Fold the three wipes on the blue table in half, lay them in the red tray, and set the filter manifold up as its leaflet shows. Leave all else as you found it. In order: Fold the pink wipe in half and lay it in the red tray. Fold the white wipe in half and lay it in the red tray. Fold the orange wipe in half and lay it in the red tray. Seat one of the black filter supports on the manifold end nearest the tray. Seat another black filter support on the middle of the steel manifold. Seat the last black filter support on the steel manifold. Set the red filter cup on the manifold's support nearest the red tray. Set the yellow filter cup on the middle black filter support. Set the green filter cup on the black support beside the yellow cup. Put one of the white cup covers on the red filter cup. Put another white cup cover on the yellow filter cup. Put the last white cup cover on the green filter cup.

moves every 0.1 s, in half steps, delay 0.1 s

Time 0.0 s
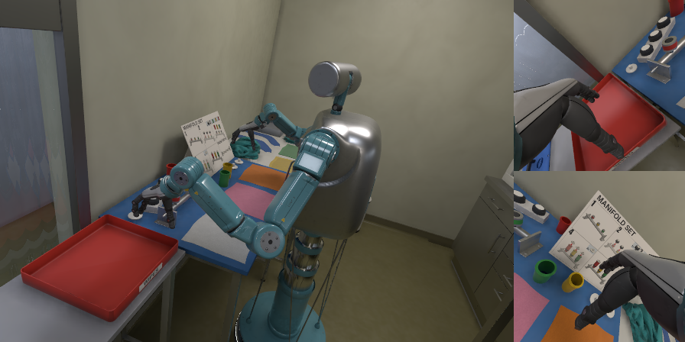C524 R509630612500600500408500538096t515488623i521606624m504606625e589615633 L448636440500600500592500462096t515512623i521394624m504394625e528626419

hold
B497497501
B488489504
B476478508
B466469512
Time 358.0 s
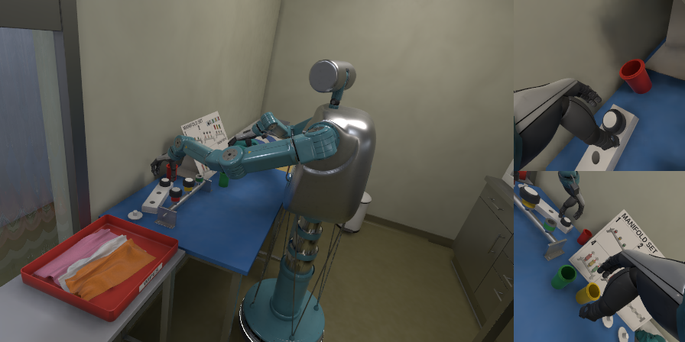C524 R506638601495600501401495516075t515502624i521592625m504592625e575618650 L425662557498600501589502454075t515498625i521408625m504408626e500606495

L502520501
L502520501
L500518500
L498518499
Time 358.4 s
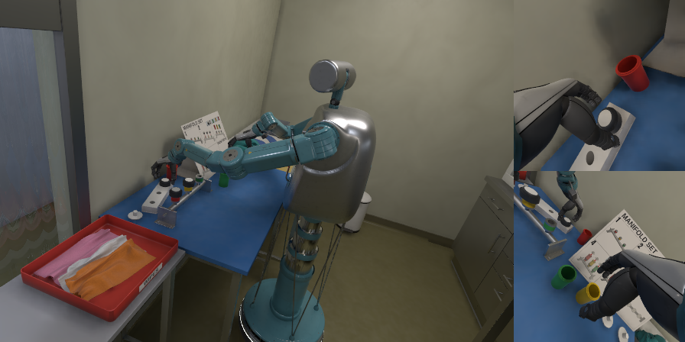C524 R506638601495600501401495516075t515502624i521592625m504592625e575618650 L426666557498600501589502454075t515498625i521408625m504408626e501607496

L500516500
L500514500
hold
hold
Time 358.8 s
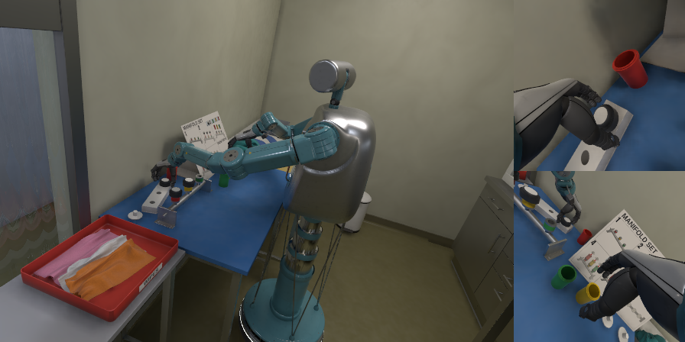C524 R506638601495600501401495516075t515502624i521592625m504592625e575618650 L426669557498600501589502454075t515498625i521408625m504408626e501607498

hold
Lt500496500i500505500m500505500
L500500500
Lt500496500
Lt500496500i500505500m500505500
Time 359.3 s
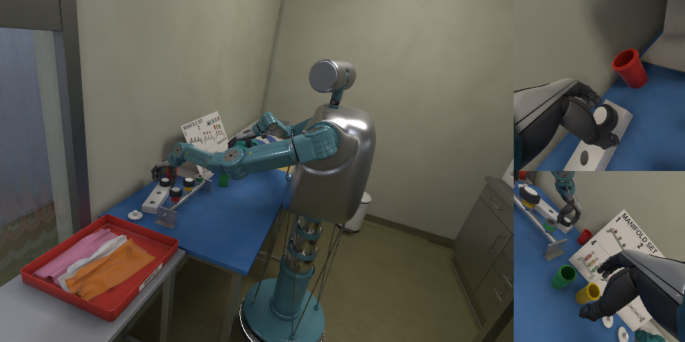C524 R506638601495600501401495516075t515502624i521592625m504592625e575618650 L426669557498600501589502454068t515495625i521412625m504412626e501607498

Lt500496500i500505500m500505500
Lt500496500i500505500m500505500
Lt500496500i500505500m500505500
Lt500496500i500505500m500505500
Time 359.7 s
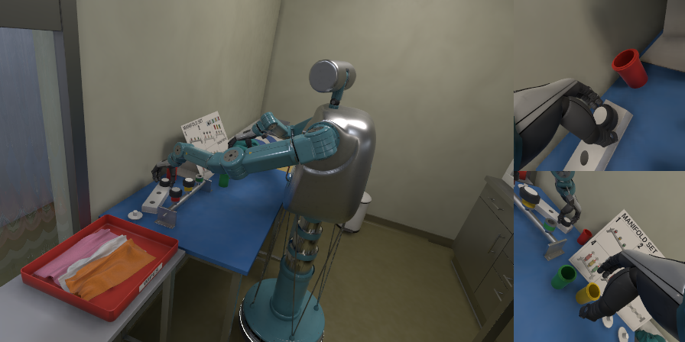C524 R506638601495600501401495516075t515502624i521592625m504592625e575618650 L426669557498600501589502454058t515491625i521418625m505417626e501607498

Lt500496500i500505500m500506500
Lt500496500i500505500m500506500
Lt500496500i500505500m500506500
Lt500501500i500505500m500501500
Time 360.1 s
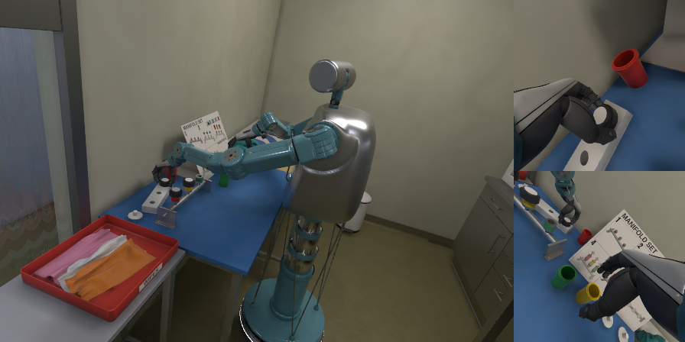C524 R506638601495600501401495516075t515502624i521592625m504592625e575618650 L426669557498600501589502454049t515487625i521424625m505424626e501607498

Li500505500
Lt500492499i500505499m500503499
Lt501489499
Lt501487499i500505499m500505499
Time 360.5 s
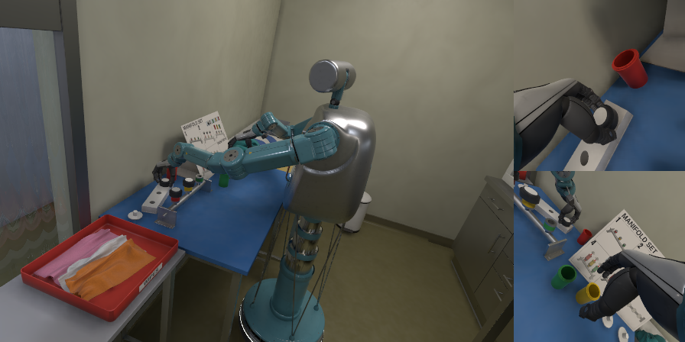C524 R505638601495600501401495516075t515502624i521592625m504592625e575618650 L426669557498600501589502454046t515487624i521427625m505426625e501607498

Lt501488499i500507499m500504499
Lt501487499i500509499m500505499
Lt501486498i500510498
Lt501485498m500506499
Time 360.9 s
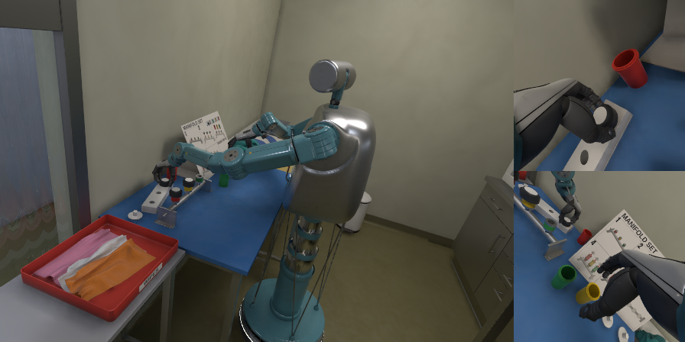C524 R506638601495600501401495516075t515502624i521592625m504592625e575618650 L426669557498600501589502454044t515485625i521426626m504427625e501607498

hold
Lt501483497i499511498m500506498
Lt501482497i499512498
Lt501481497
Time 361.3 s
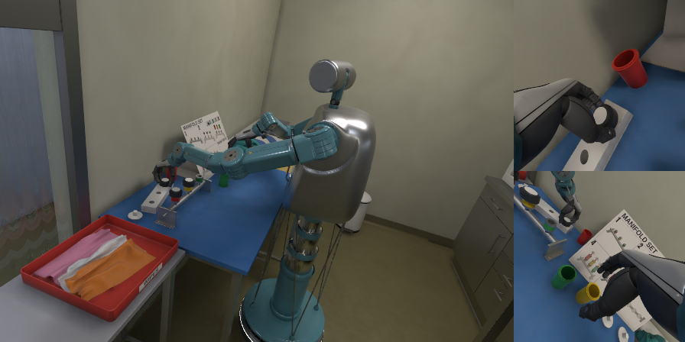C524 R506638601495600501401495516075t515502624i521592625m504592625e575618650 L426669557498600501589502454043t515485624i521427625m504428625e501607498

Lt501480496i500513497m500507498
Lt502479496i500514497
Lt502478496i500515497
Lt502477496m500508498
Lt502476495i499516496
Lt502475495
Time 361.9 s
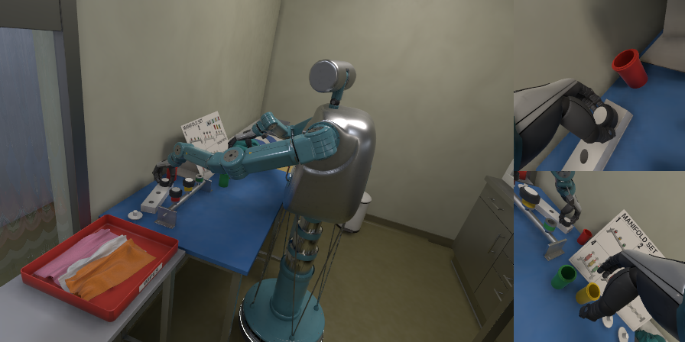C524 R506638601495600501401495516075t515502624i521592625m504592625e575618650 L426669557498600501589502454043t515485624i521427626m504428625e501607498

Lt502474494i499517495m500509497
L500500500t502473494i499518495
L500494500
L500486500
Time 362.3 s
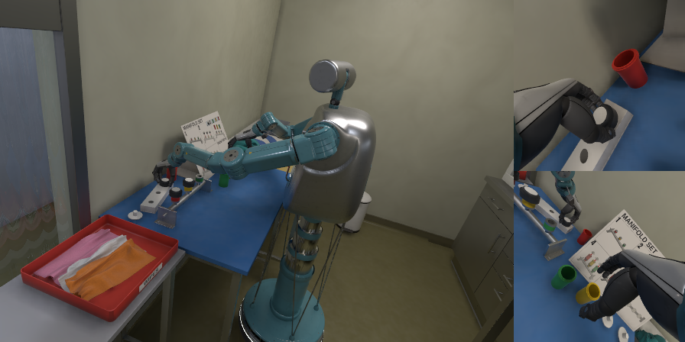C524 R505638601495600501401495516075t515502624i521592625m504592625e575618650 L426669557498600501589502454042t515485624i521427625m504428625e501607498

L500478500
L500474500t502476495i500515496m501508498
L500472500t501480497i500512498m501506499e492486487
L500468500
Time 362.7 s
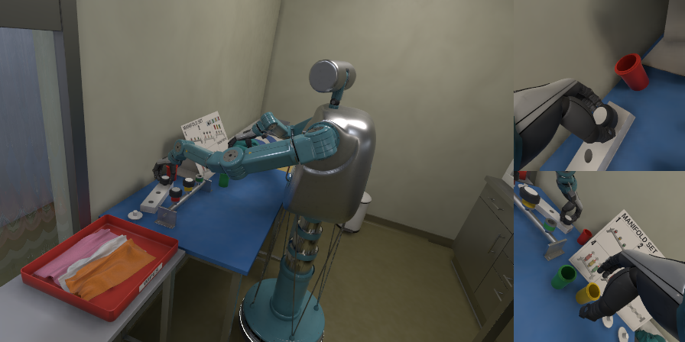C524 R505638601495600501401495516075t515502624i521592625m504592625e575618650 L426664557498600501589502454043t515485624i521427625m504428625e500606495

L500466500m500506498
L500466500t501481497i500513497m500507498
L500462500
L500460500
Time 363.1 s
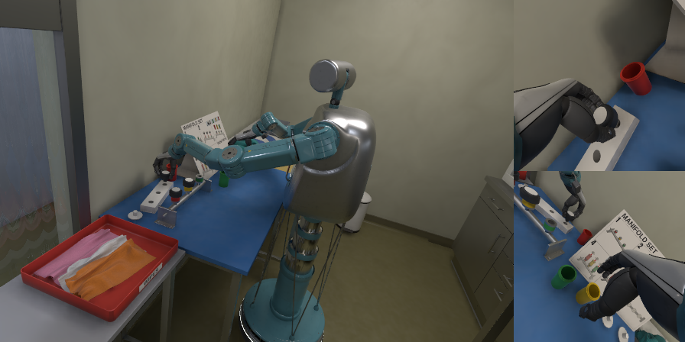C524 R505638601495600501401495516075t515502624i521592625m504592625e575618650 L426658557498600501589502454043t515485625i521427626m504428625e499603493

L506458499
L514458498
L523460499
L527464500
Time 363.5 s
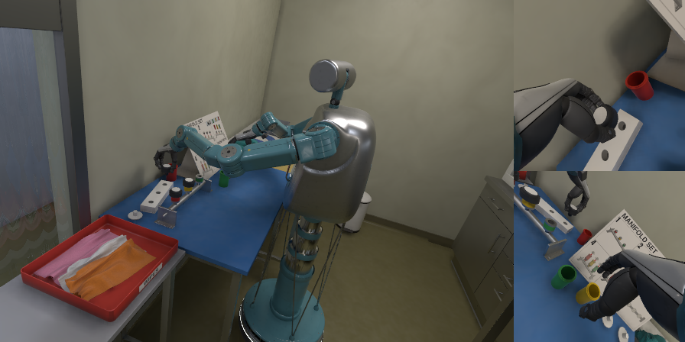C524 R505638601495600501401495516075t515502624i521592625m504592625e575618650 L428648557498600501589502454043t515485625i521427625m504428625e498602489

L530472499
L533478499
L537484500
L540488499
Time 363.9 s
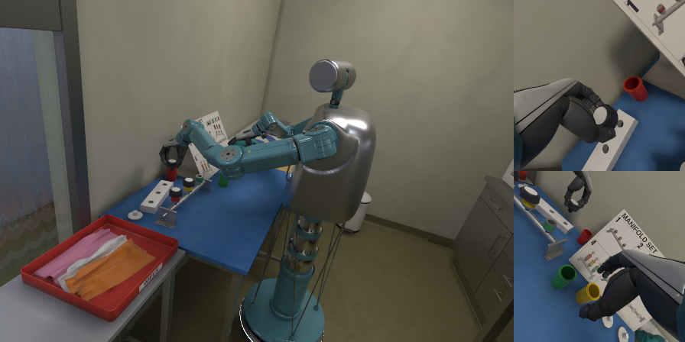C524 R505638601495600501401495516075t515502624i521592625m504592625e575618650 L434643556498600501589502454043t515485625i521427625m504428625e498603484

L542490500
L543490501
L546492501e502502480
L546492501
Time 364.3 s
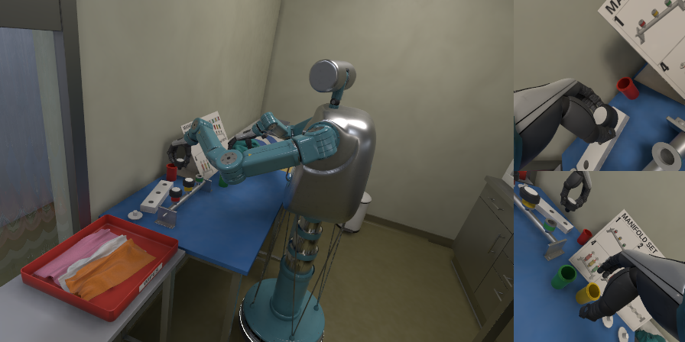C524 R505638601495600501401495516075t515502624i521592625m504592625e575618650 L443641556498600501589502455043t515485625i521427625m504428625e499604479

L544494500
L543498501
L539500501
L537500500
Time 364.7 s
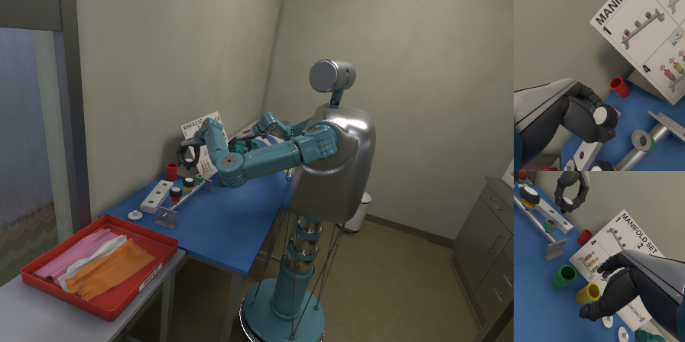C524 R506638601495600501401495516075t515502624i521592625m504592625e575618650 L453640556498600501589502455043t515485625i521427625m504428625e500606476

L534500500
L532504500
L527506500
L524506497
